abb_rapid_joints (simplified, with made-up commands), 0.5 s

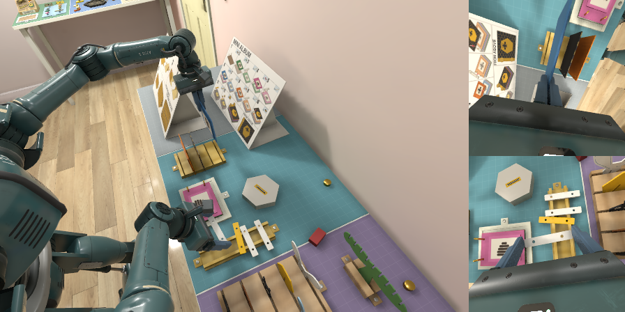R joints 109 36 -124 124 -130 62 97, 470 -123 79, 57 5 -82, 9 -100 0, 94. L joints 99 39 -88 70 -82 94 -58, 572 247 195, 4 -10 -99, -100 0 -4, 2. Torso joints 357. Base. Camera 434 -433 711, 22 62 -75, 91 -40 -7
T_ROB_R: MoveAbsJ [108.5,36.0,-123.8,124.1,-129.6,61.8,97.2], v10, fine, tool0;
T_ROB_R: g_MoveTo 93.5;
T_ROB_L: MoveAbsJ [98.6,38.7,-87.7,70.0,-82.5,94.5,-58.1], v10, fine, tool0;
T_ROB_L: g_MoveTo 2.2;
Set_torso [357.0];
Set_base [0.0,0.0,0.0];

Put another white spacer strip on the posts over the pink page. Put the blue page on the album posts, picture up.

T_ROB_R: MoveAbsJ [109.4,34.2,-124.3,120.8,-126.3,47.3,76.8], v100, fine, tool0;
T_ROB_R: g_MoveTo 90.8;
T_ROB_L: MoveAbsJ [97.9,39.1,-85.4,67.9,-69.3,105.4,-45.0], v150, fine, tool0;
T_ROB_L: g_MoveTo 0.2;
Set_base [-0.1,0.0,0.0];
